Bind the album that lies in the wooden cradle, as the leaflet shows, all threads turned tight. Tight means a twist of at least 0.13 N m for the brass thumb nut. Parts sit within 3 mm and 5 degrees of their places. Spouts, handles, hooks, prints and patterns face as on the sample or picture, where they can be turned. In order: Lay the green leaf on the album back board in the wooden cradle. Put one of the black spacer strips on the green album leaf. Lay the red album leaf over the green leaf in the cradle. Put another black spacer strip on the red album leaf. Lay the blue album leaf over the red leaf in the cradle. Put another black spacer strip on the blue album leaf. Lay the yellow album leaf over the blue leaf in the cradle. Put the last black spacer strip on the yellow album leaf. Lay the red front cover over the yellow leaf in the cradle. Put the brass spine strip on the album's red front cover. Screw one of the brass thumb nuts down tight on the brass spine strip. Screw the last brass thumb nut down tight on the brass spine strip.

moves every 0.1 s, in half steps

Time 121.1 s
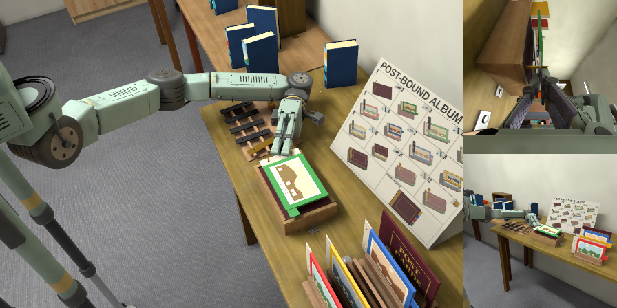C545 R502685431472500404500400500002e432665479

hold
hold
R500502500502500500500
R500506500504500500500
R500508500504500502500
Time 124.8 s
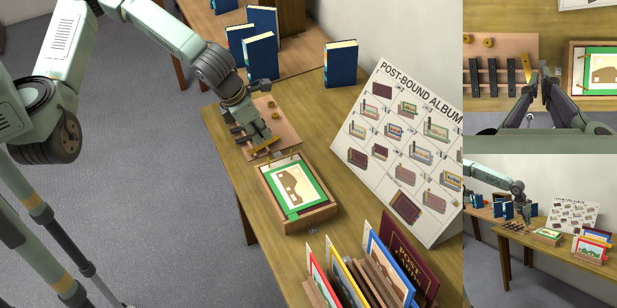C545 R491683444531595509532499405005e402597489

R500502500502498500500
hold
hold
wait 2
R500500502500500500520e497512506
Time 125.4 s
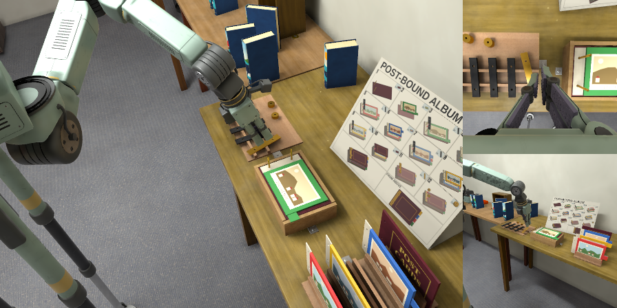C545 R491683444531595510532499405005e403597489

R497502508e493524511
R493504521e481538520
R489508537e469550524
R485518555e456560527
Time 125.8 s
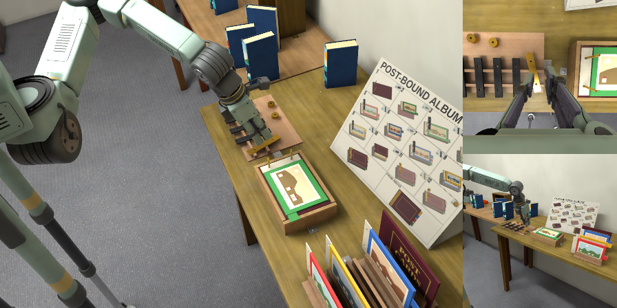C545 R490683447531595510532500405021e399605493

R482528564502502500500e449550522
R485534559
R489536543
R493534525500500502500
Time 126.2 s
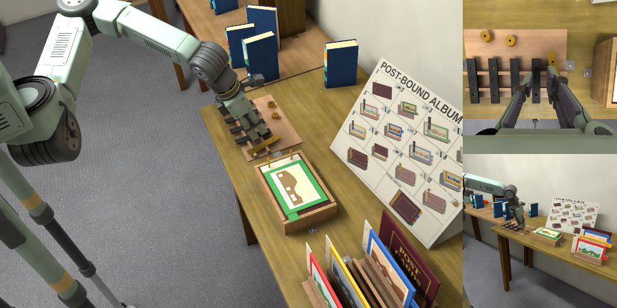C545 R487689459531594510531500405025e390613496

R497528510
R500518502
R500512500
hold
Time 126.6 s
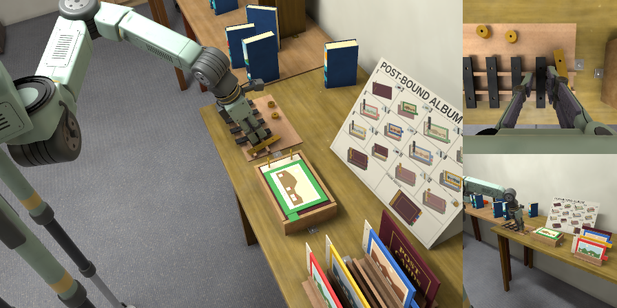C545 R486694461530595510531500405025e390615497

hold
R500500500
hold
hold
R500500500500500500475
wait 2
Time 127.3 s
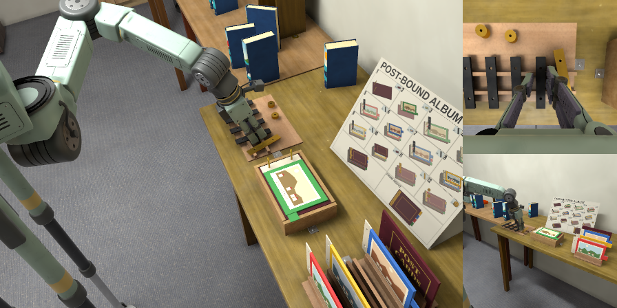C545 R486695461530595510531500405022e390615497

hold
hold
hold
hold
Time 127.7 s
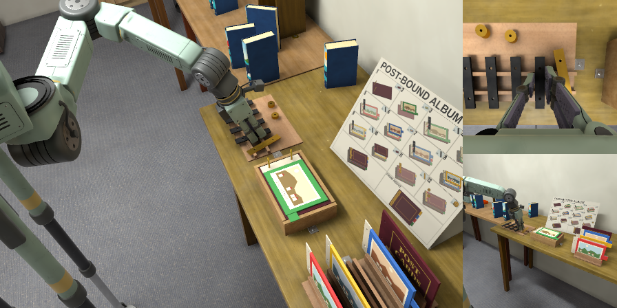C545 R486695461530595510531500405018e390615497

hold
R500496500
R500486498
R502472496
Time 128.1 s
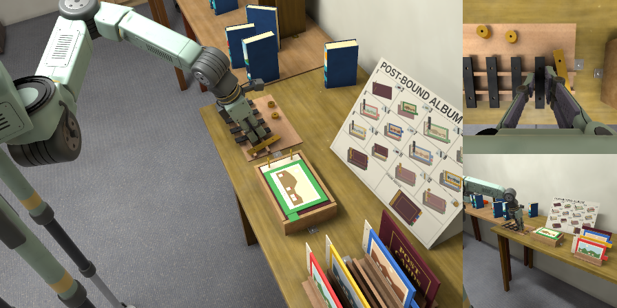C545 R487694461530595510531500405018e390615496

R505456491
R508442481
R510434467
R518438452
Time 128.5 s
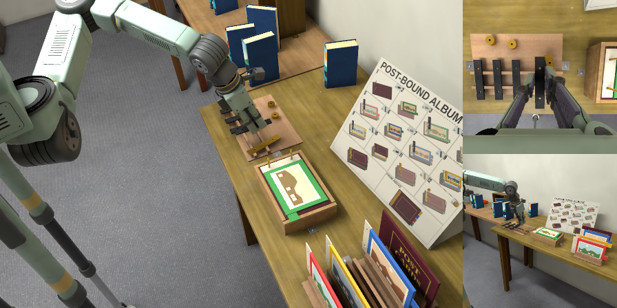C545 R488682457531595510531500405018e392608495

R524448436
R530464423e566494488
R528484419e576518491
R527498425e572516489
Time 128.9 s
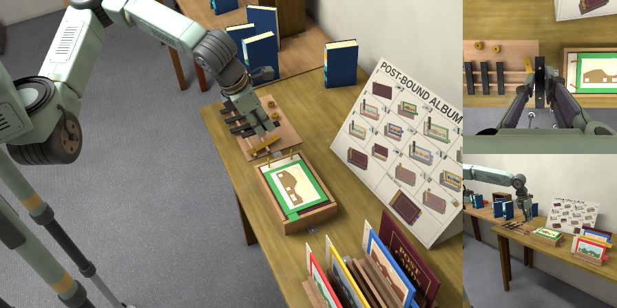C545 R494674442530595510531500405018e405607492

R522504436
R516506456
R510506471
R506504487
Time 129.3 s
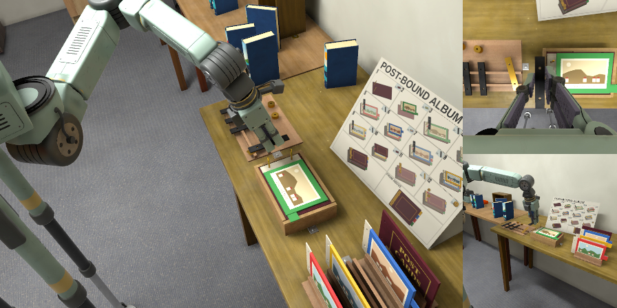C545 R497675431530595510531501405018e415607489

R502502496
hold
hold
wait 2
R502500496
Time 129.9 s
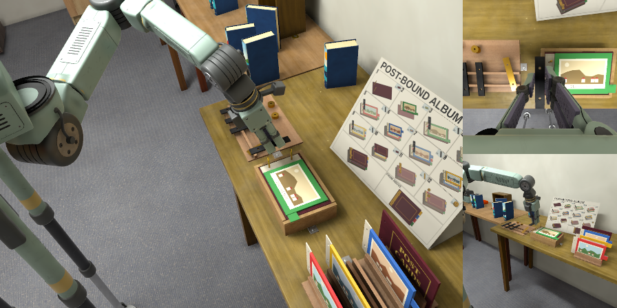C545 R498675431530595510531500405018e416607489

R509502491
R516504486
R520504482500500498500
R520506484
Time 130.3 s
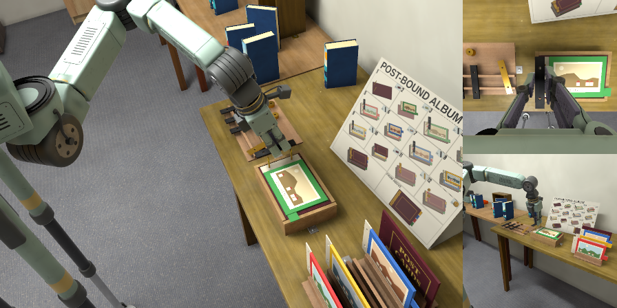C545 R501676428531595510531500405018e420607487

R516506486
R509506493
R502506498
R500506500
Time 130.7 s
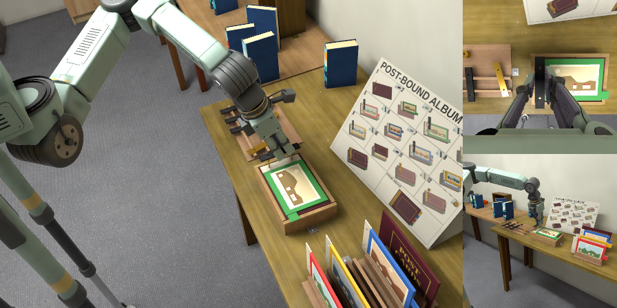C545 R503677426531595510531500405018e423608486

R500506500
R500506500
R500508500
R500510500
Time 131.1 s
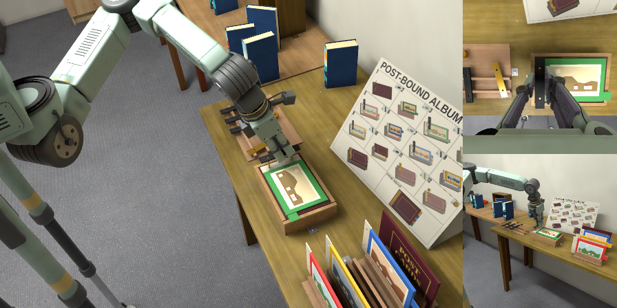C545 R503679426531594510531500405018e423608486

R500510500
R500510500
R500510500
R500508500
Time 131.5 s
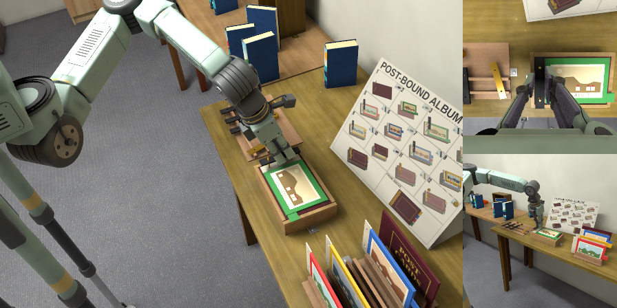C545 R503681427531594510531500405018e423609486

hold
hold
hold
R500504500
R500508500
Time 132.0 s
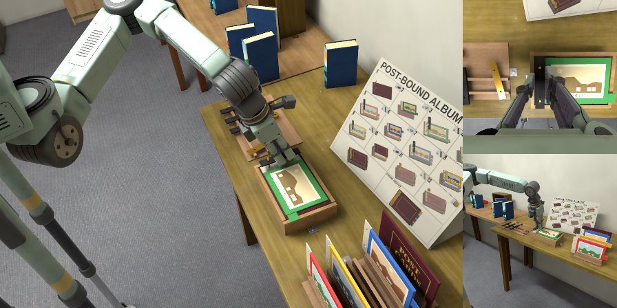C545 R503682427531595510531500405018e423610486

R500512500
R500512500
hold
hold
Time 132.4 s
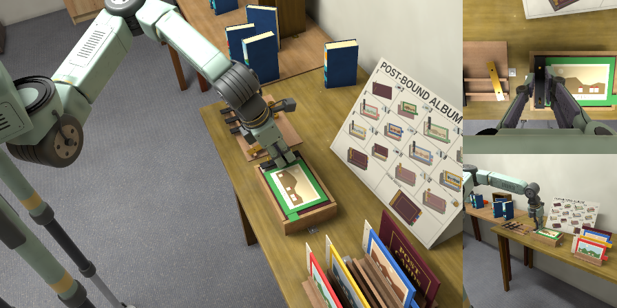C545 R503684427531594510531500405018e424611486

hold
R500500500500500500510
R500500500500498500508
hold
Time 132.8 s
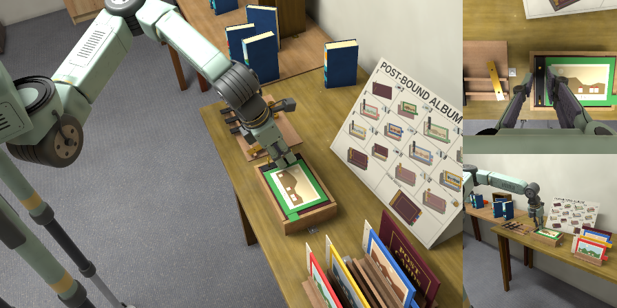C545 R503684426531594510532500405026e424611486

R500500500500500500500
R500494500
R500480500
R500464500
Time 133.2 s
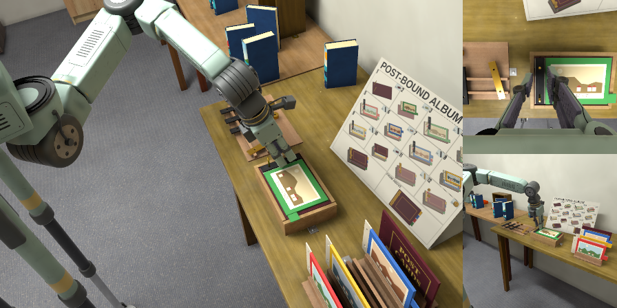C545 R503681426531594510532500405026e424610486

R500448500
R500448500
R500460500
R500480500
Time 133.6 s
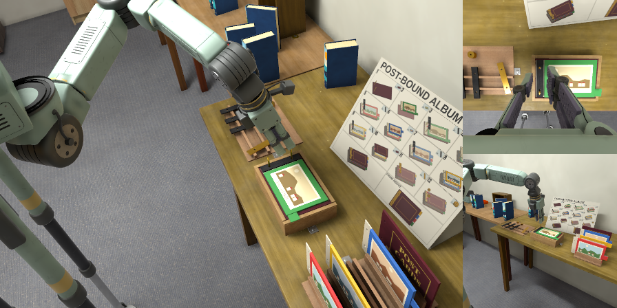C545 R503672426531594510532500405026e422605486

hold
hold
R500500500
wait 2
R500500498500502500500
R501504494498506502500
R502508484496514501500
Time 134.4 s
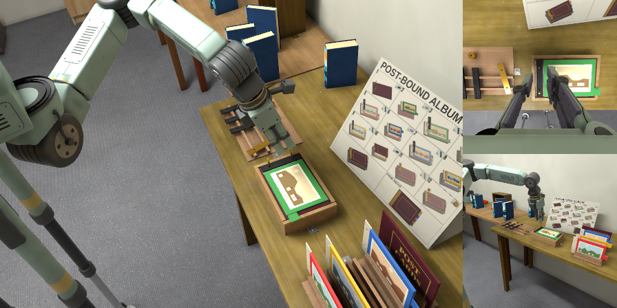C545 R503671426531595510531500405026e422605486

R503512472494524501500
R503516460490534501500
R504520450488542501500
R503520442486550498500
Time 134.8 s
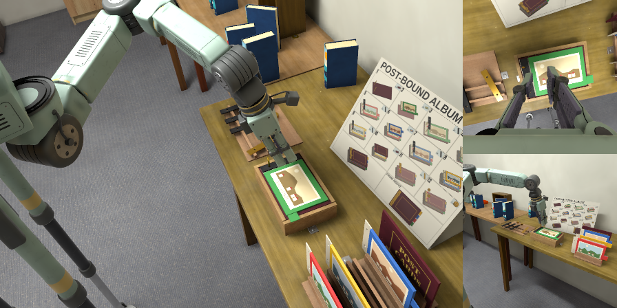C545 R503675418531595496507493400026e423612487

R504520434482556496500
R503516428481560492500
R504512422480564485500
R504508420478564481500
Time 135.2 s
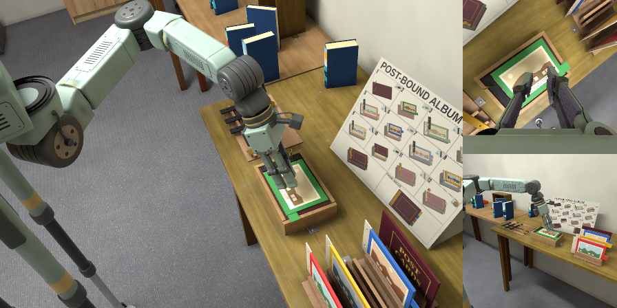C545 R504678403529591471464482409026e426624488

R504504420475564475500e508574501
R503498424475558471500e504570499
R501494428478554469500e504566497
R502490434478550467500e505566493
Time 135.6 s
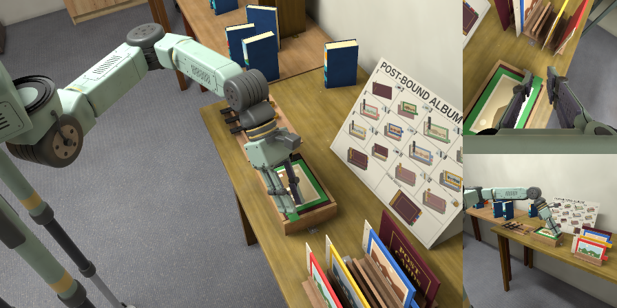C545 R505678386527578444425480437026e428639488

R503488442480542467500e503560492
R502486450482534468500e501556490
R501488460486526470500e499546492
R502488468487520476500e499538492
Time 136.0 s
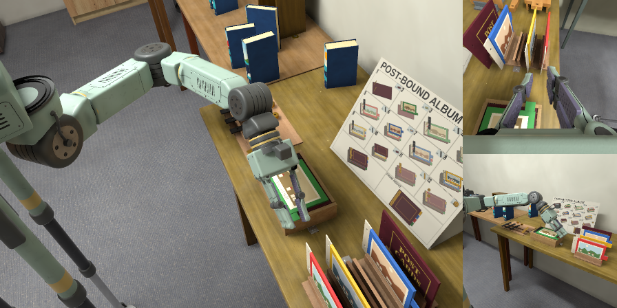C545 R505675375526563427408494461026e428650486

R501492478490516483500e501530492
R502494486494510487500
R501498494
hold
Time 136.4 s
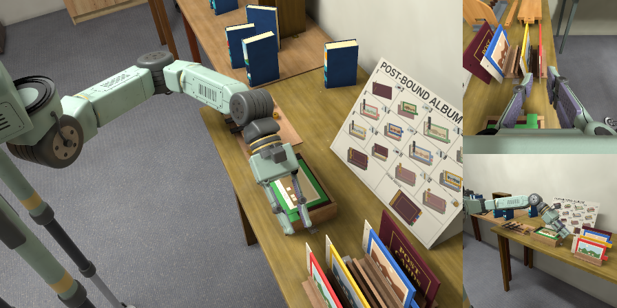C545 R505674372526557422405501469026e429655485

hold
R500502500500500500490
R500510496
R503520490
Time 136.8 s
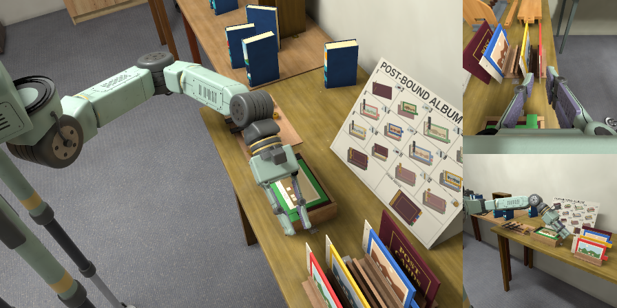C545 R506675371526557422405501469020e429655484

R506534483
R509544473
R510544469
R510534471
